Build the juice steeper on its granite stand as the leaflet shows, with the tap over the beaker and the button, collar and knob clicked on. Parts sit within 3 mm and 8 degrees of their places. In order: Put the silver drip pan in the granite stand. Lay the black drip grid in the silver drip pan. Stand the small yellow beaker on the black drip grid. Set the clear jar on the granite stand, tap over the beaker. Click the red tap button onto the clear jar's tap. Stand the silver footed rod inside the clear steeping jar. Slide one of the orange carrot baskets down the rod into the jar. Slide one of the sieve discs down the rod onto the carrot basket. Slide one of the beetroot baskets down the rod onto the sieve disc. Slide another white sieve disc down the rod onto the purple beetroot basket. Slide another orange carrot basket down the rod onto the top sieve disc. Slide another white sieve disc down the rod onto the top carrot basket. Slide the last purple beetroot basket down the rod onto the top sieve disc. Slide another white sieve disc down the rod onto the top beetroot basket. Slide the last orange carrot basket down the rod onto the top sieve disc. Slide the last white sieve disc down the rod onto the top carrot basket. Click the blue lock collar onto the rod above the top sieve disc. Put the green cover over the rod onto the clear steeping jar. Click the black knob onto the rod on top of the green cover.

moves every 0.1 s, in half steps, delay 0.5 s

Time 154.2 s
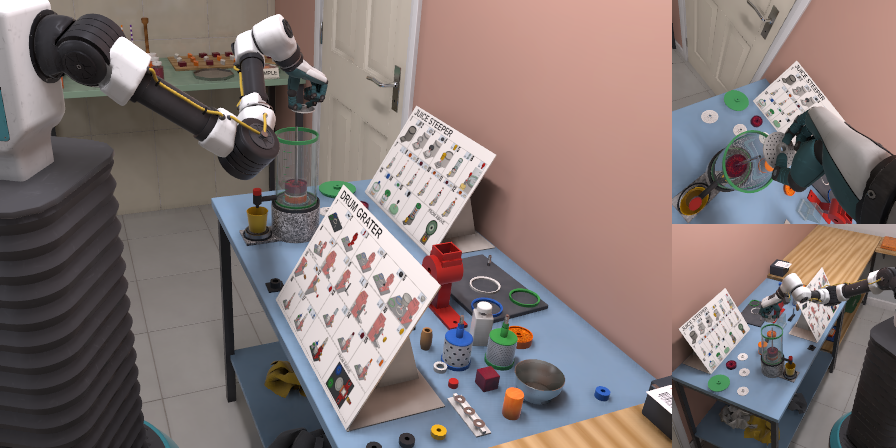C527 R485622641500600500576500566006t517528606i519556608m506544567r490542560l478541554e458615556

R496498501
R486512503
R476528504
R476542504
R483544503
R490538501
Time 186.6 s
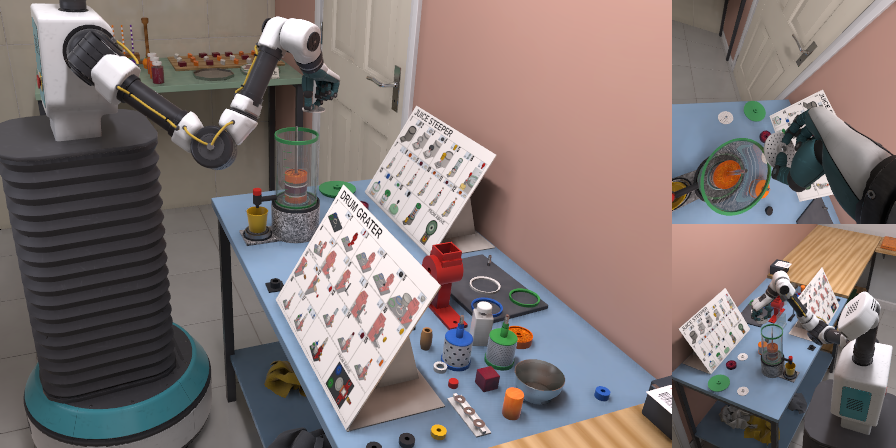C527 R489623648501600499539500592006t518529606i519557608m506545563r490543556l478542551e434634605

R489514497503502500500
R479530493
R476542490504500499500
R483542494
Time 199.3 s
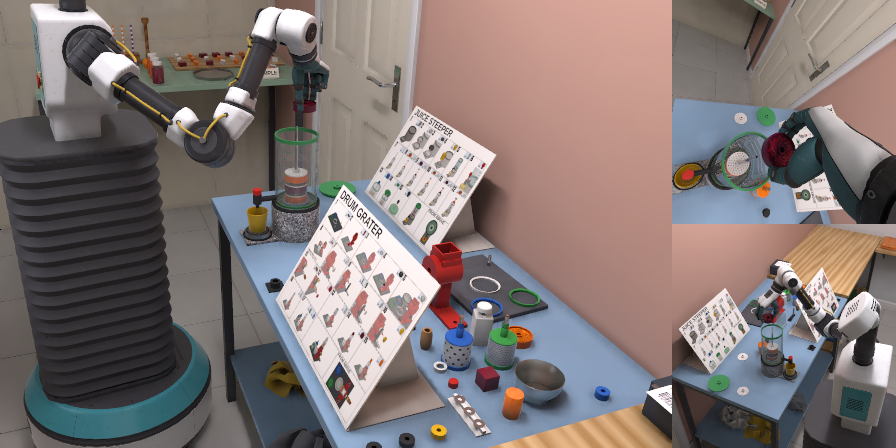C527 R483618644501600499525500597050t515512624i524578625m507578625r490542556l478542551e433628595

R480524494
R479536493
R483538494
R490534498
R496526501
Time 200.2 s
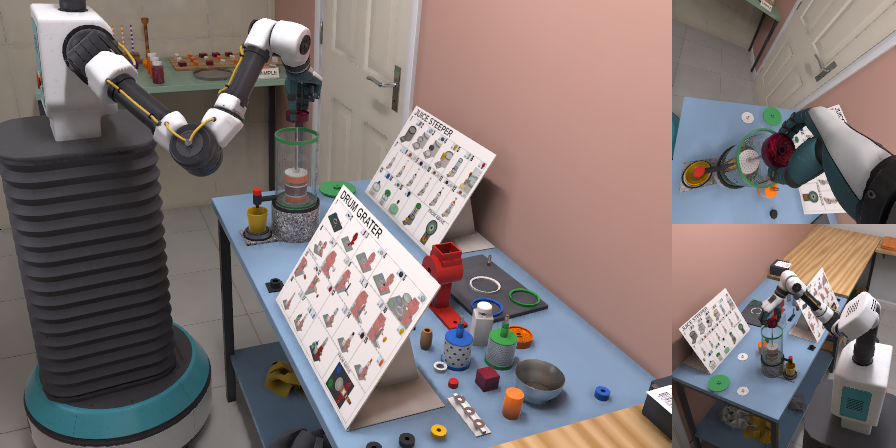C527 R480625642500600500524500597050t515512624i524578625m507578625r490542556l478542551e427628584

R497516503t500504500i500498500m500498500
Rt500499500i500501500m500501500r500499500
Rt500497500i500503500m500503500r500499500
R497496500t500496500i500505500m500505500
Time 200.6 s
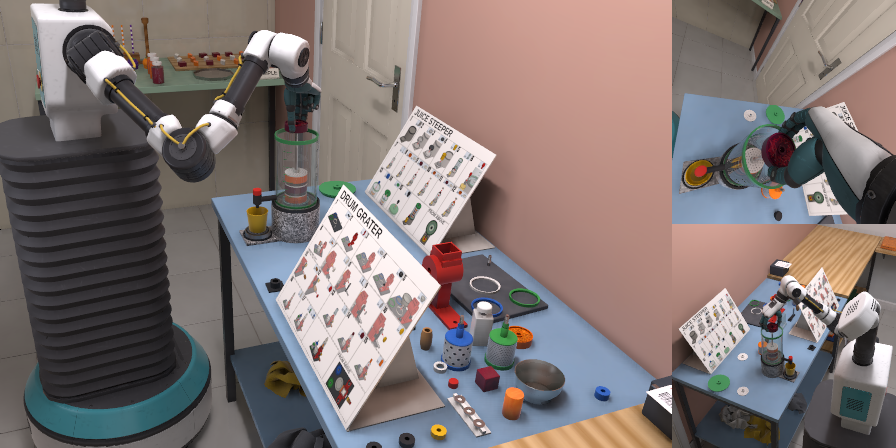C527 R479631642500600500524500597050t515512624i524578625m507578625r490542556l478542551e424630581

hold
Rt500499500i500503500m500503500r500499502l500499501
Rm500502500r500499506l501498505
Rt500501500r500499505l500499504
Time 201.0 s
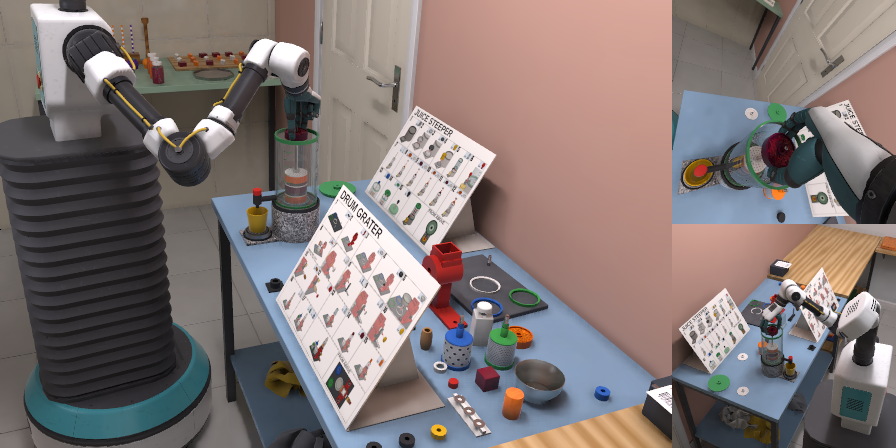C527 R479635642500600500524500597053t515511624i524579625m507579626r490542556l478542551e422631580

Rl500499503
R497494503r500500502l500500502
R497478503r500500502
R499458501l501500502
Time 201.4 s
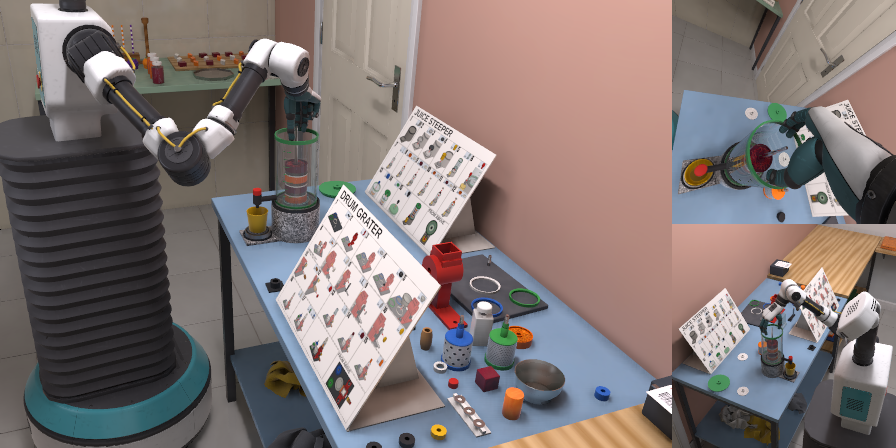C527 R479635642500600500524500597061t515508624i524584625m507583626r490541556l478541551e422631580

R499450501r500500502
R497456503r500500502l500500502
R497472503r500500502
Rr500500502
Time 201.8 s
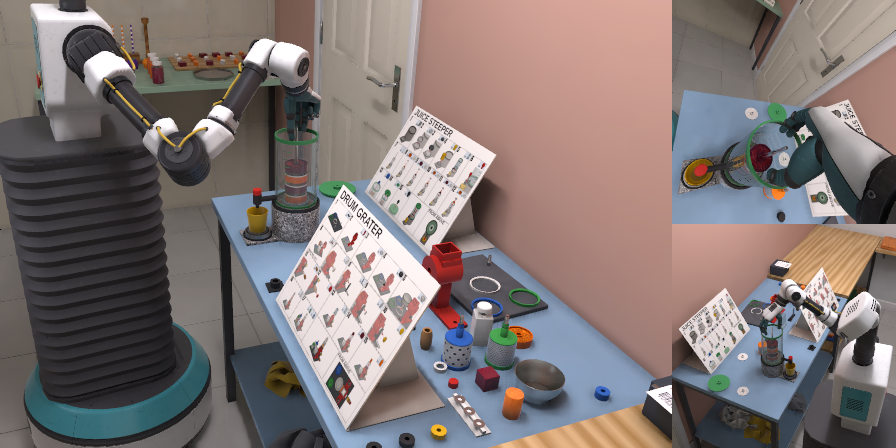C527 R479635642500600500524500597061t515509624i524584625m507585626r490540562l478540556e422631580

hold
Rl501499501
hold
hold
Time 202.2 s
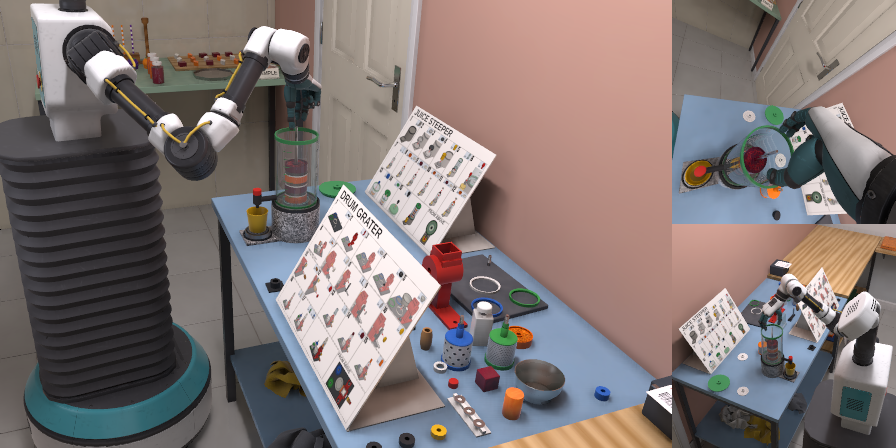C527 R479627642500600500524500597061t515509624i524584625m507585626r490540564l479540558e426628582

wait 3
Ri500502500m499499500
Rt500495501i498507501m499488496
Rt500488500i495514500m498470481
Rt500483499i494517498m499464462
Rt500484498i494514497m501473459
hold
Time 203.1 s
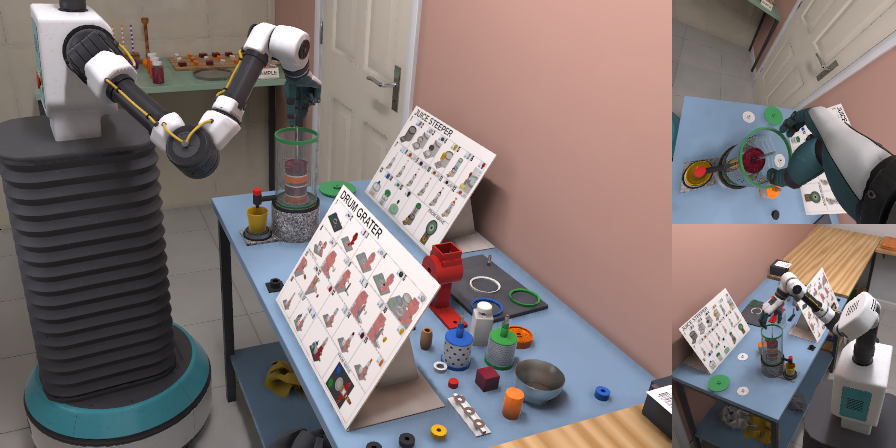C527 R479626642500600500524500597061t515509624i524584625m507585626r490540566l479539560e426628583

Rt500496499
Rm500499494
Rm500501495
hold
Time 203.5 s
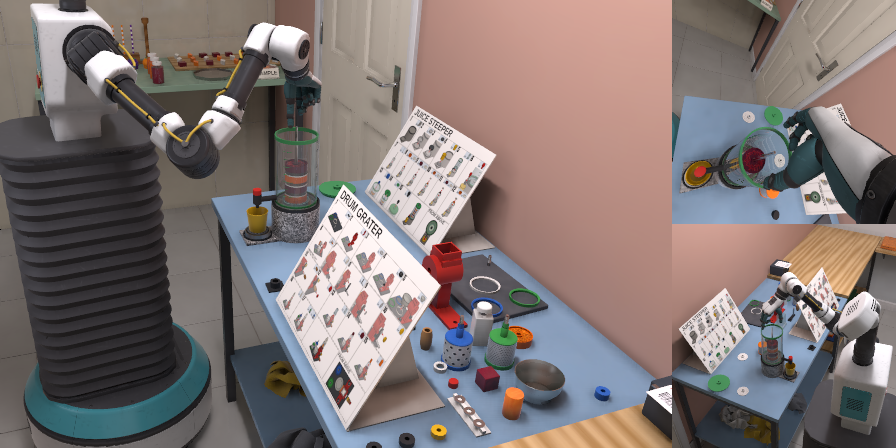C527 R479626642500600500524500597065t515494624i518601625m505549597r490540566l479539560e426628583

hold
hold
hold
hold
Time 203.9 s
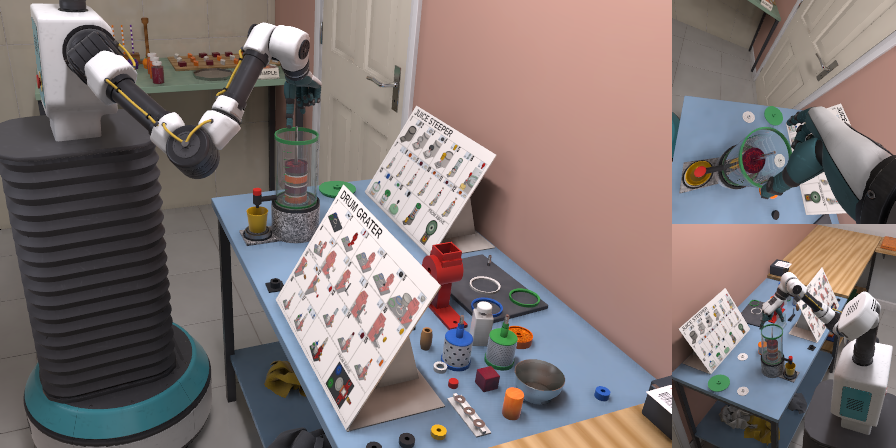C527 R479626642500600500524500597071t515488623i516606623m506543577r490540566l479539560e426628583

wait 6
R514496492t500514501i499484501
R533498482t500516500i499481497
R563508479500502500500t500514498i500484494
R584518486499504499500t500510492i501486483
R590528513t500512485i501489487
R588534543t500510486i501490491
R574536574t501511490i501491498
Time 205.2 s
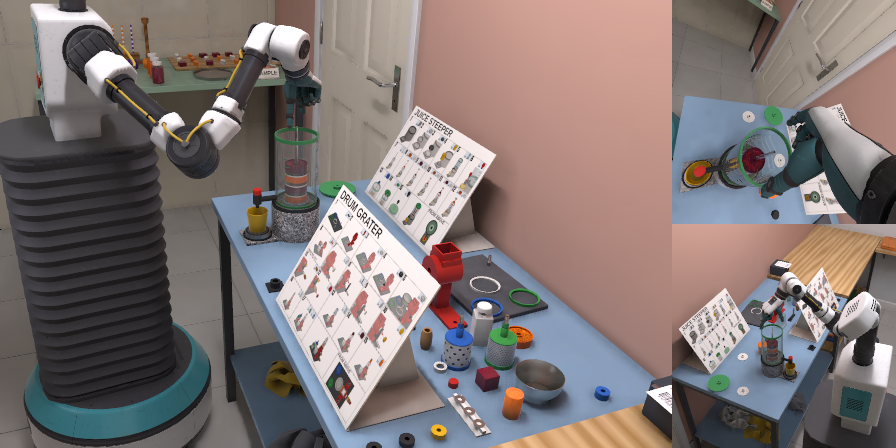C527 R480626641500600500524500597067t515491624i515602624m506544574r490540566l479539560e427628583

R555534594499496499500t502511496i501495500
R535532605499492499500t501506499i500499500
R519530609499490499500t500500499i501496499r500500499l500500499
R504532610500488497500t500499500i500498500r499500500l500501500
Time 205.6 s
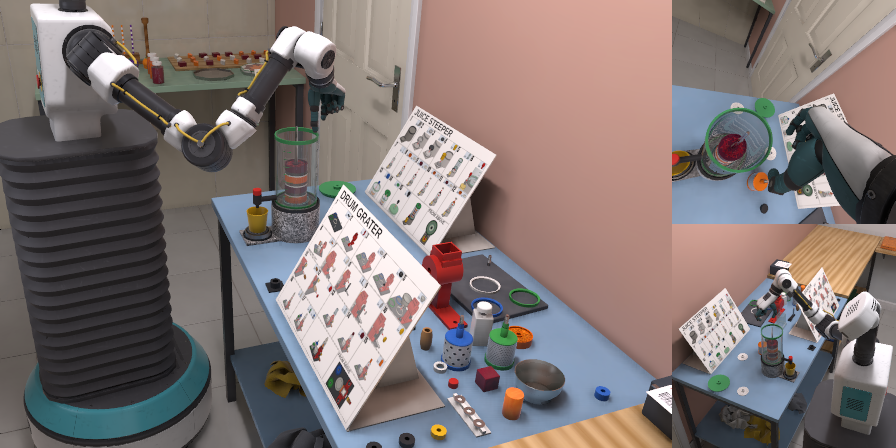C527 R496630639500600500526500597035t515510616i516578610m506544574r490540566l479539560e433630597

R494534612500484497500t500501500
R482538609499482499500t501504500
R471540606499478499500t500502499i500497499r500500499
R459548595500476497500t500502500i500500499r501500500l500499500
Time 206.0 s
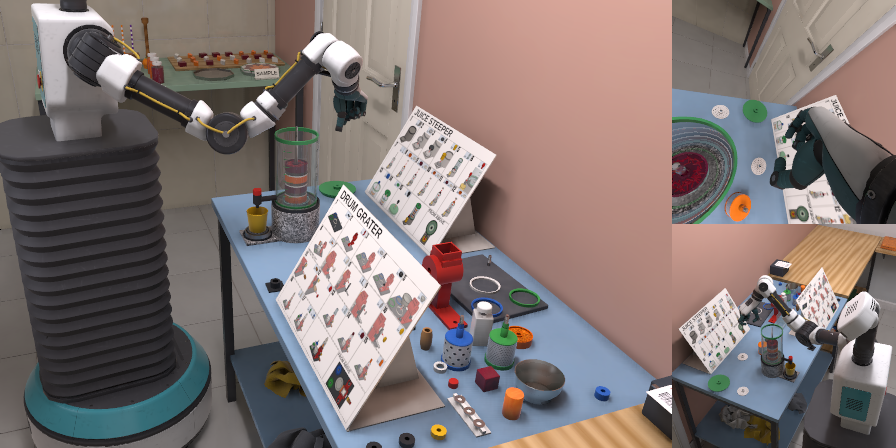C527 R509638657499600500523500597019t517523607i517571608m506544574r490540566l479539560e439629623

R450556587501472499500i500501500
R439566570500468500500
R432574554500466500500
R429584533500464500500
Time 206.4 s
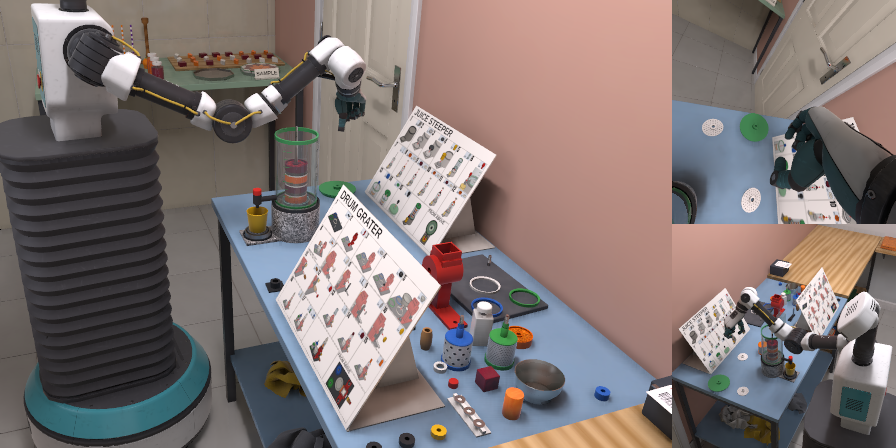C527 R508646680499600500512501599018t517523607i517569608m506544574r490540566l479540560e438629642

R429586513500466500500
R435592493500468500500r499500500
R441596482500470500500
R452590476500476500500
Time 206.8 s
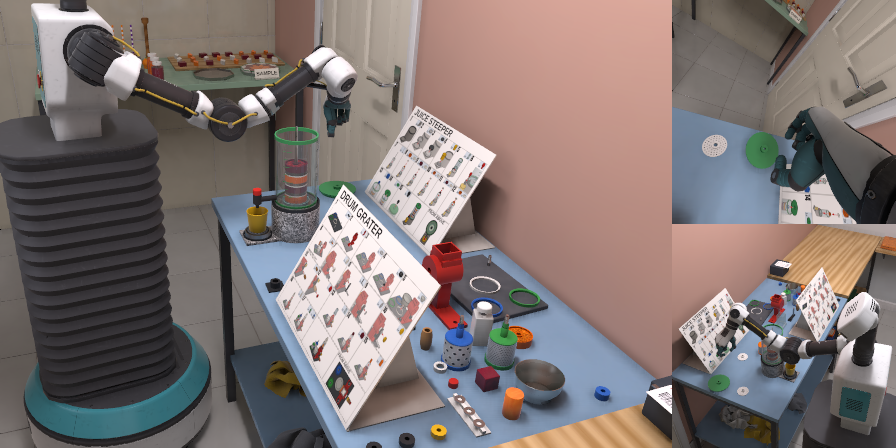C527 R499658697500600499492501600016t517525607i517569608m506544574r491540566l479539560e432633653

R465584478500484500500
R479566484500492500500
R490546493500496500500
R496522499
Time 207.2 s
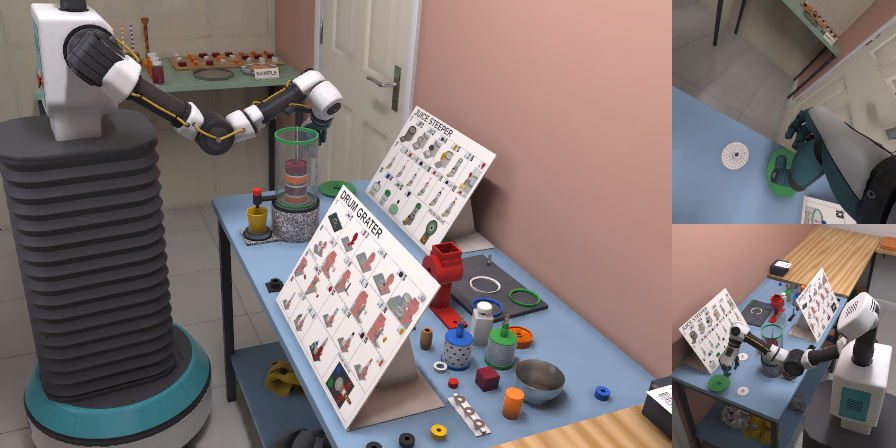C527 R485677701500600499468501595016t517525607i517569608m506544574r490540566l479539560e423644655

hold
hold
hold
R497496500
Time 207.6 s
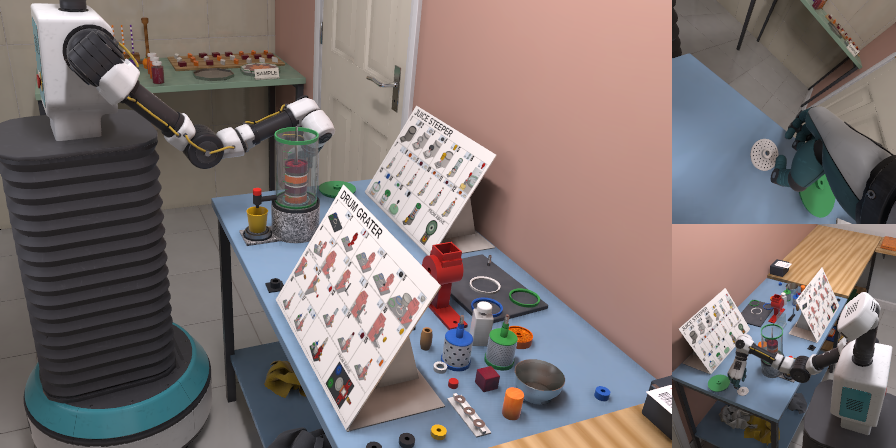C527 R478694696500600499456501590016t517525607i517569608m506544574r490540566l478539560e417651651

R497498500
R497510500
R497522500
R497530500
R497530500501500499500
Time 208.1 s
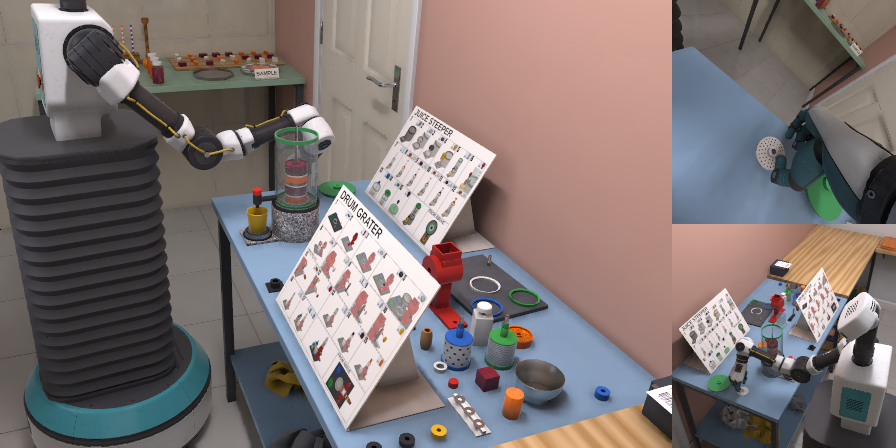C527 R477698696500600499455501590016t517525607i517569608m506544574r490540566l478539560e417651651

R497526500
R497520500
hold
hold
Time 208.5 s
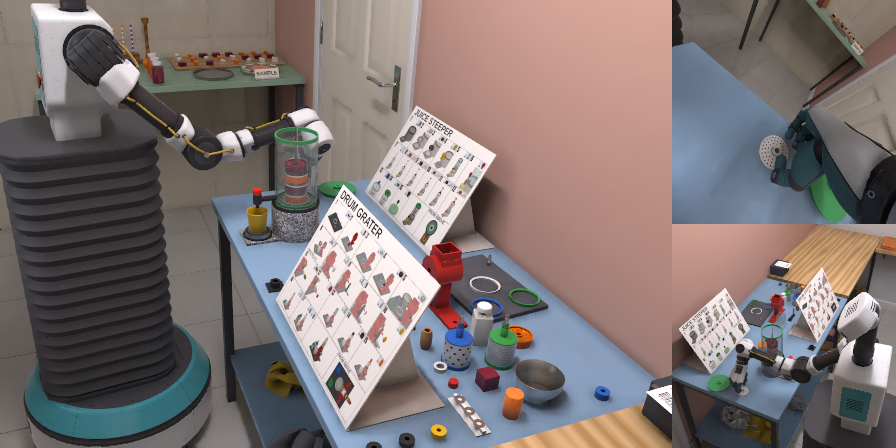C527 R477701696500600499455500590016t517525607i517569608m506544574r490540566l478539560e417651651

R497498500
hold
Rt501505500i501495501
hold
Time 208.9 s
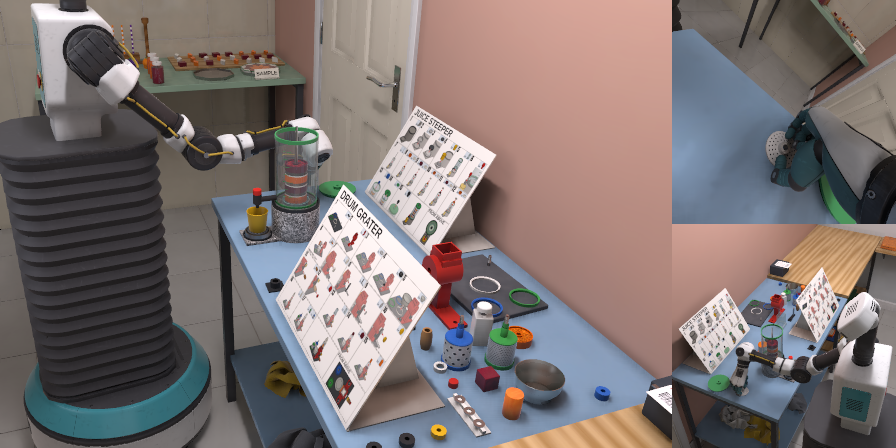C527 R477707696500600500455500589016t517525607i517569607m506544574r490540566l478539560e417652651

hold
Rt500501500i500495500
Rt500497500i500495500
Ri500495500
Ri500495500
Ri501495501
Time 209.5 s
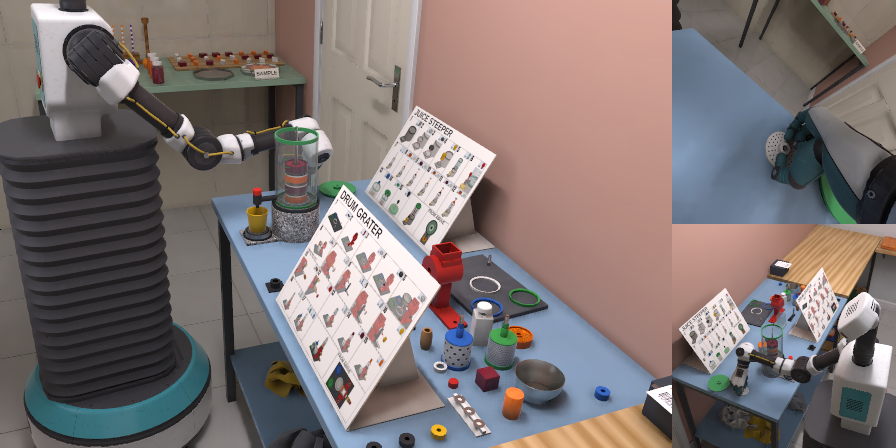C527 R477707696500600500455500589010t518529607i518565608m506544574r490540566l478539560e417651651

hold
Rt500502499i500500499
Rt500505498i500499498m500500498r500500498l501501498
Rt500506498i500498498m500500497r500500497
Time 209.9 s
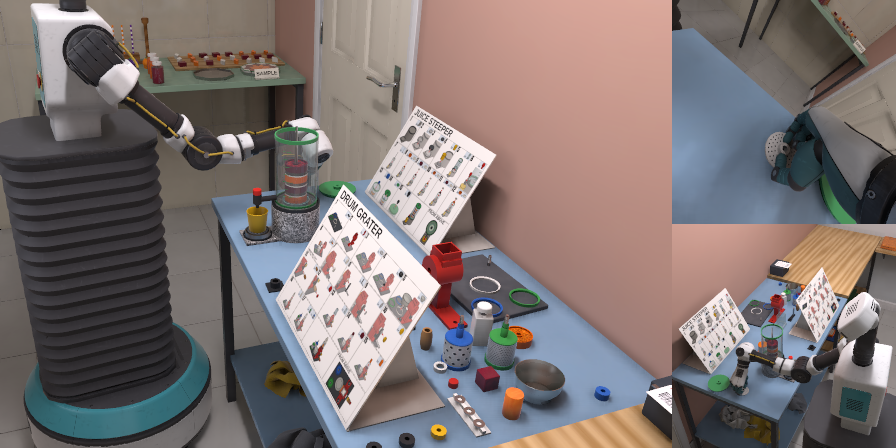C527 R477707696500600500455500590009t517527607i518559608m506544574r490540566l478539560e417651651

Rm500500497l501500497
Ri500495499m500500497r500500497l501500497
R496496501i501495498m500500497r500500497
R497480503m500500497r500500497l500500498
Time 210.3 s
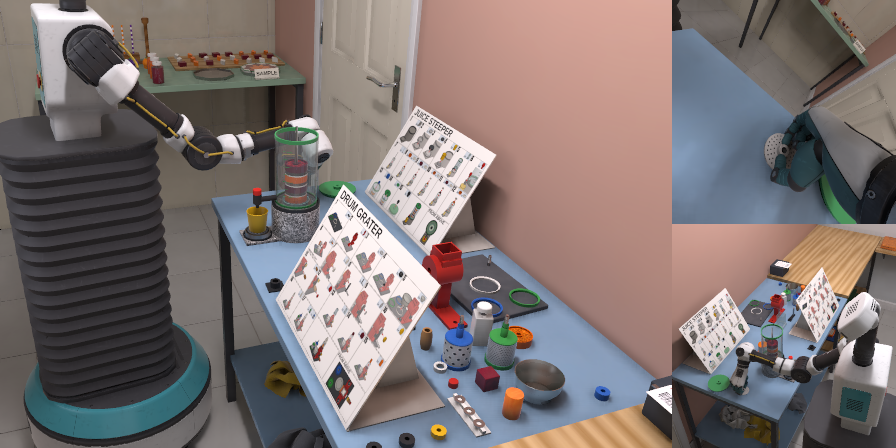C527 R477707696500600500455500590008t518527607i519557607m506544574r490540566l478539560e417651651

R497458503m500500497r500500497l500500498
R501430507500498500500
R503410511m500500497r500501497l500501498
R508394517500500500500
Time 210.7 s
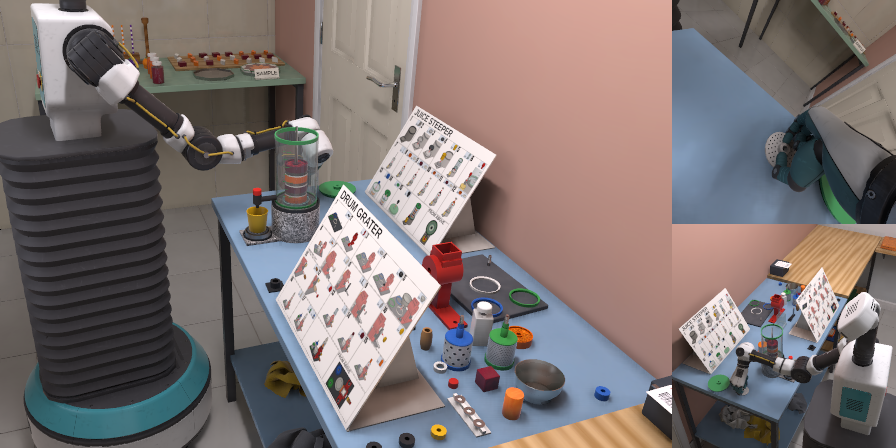C527 R477706696500600500455500590006t517530607i518558608m506544570r490540562l479539556e417651651

R514390520500504500500m500500497l500501498
R529388516500514500500
R541392505500526500500m500501498r500501499l500501499
R553398485500540500500
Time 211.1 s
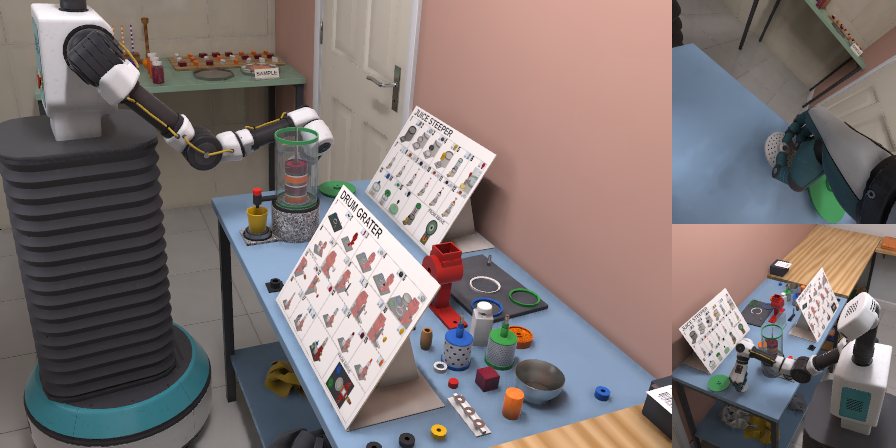C527 R477697697500600500455500589006t518530607i519558608m506544567r490540559l479540554e417651651

R557410470500548500500
R556422452500554500500r500501499
R551432440500556500500
R541438427500554500500
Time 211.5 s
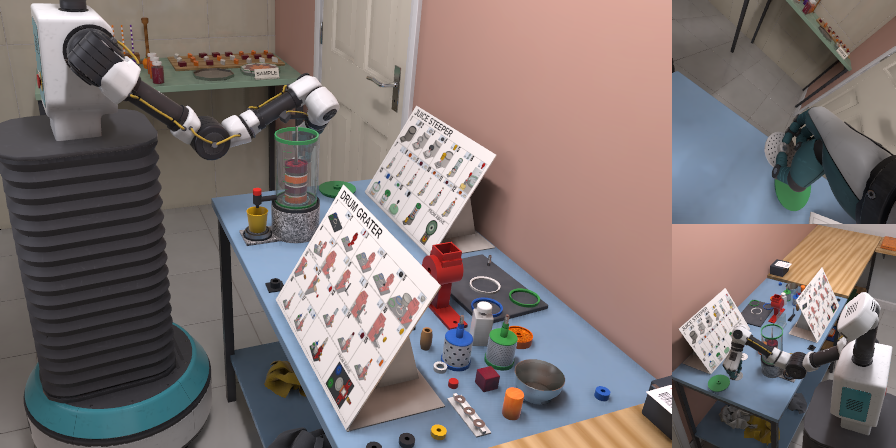C527 R482675700500600500461500592006t518530607i519558608m506544563r490541557l478541552e421646654

R533436416500552500500
R519434407500546500500
R503434405500538500500
R489432408500526500500
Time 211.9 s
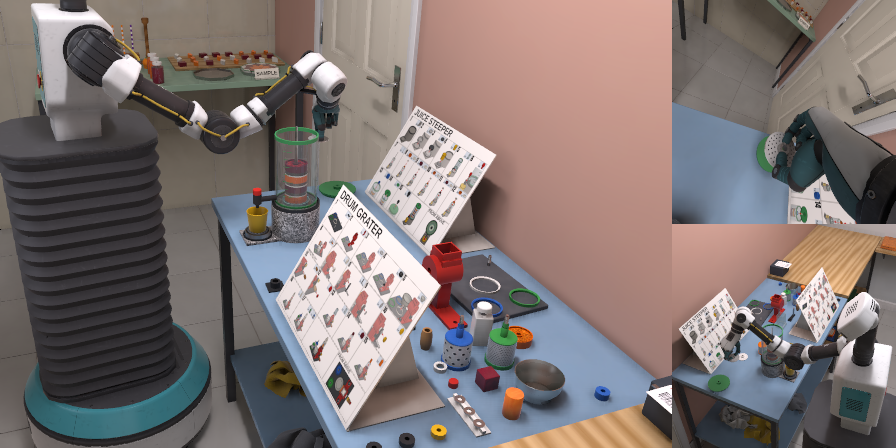C527 R494657692500600500495500600006t518530607i519558608m506545563r490542556l478541551e428640650

R476428412500514500500
R461426416499504501500
R449428421499494501500
R443434432500484500500
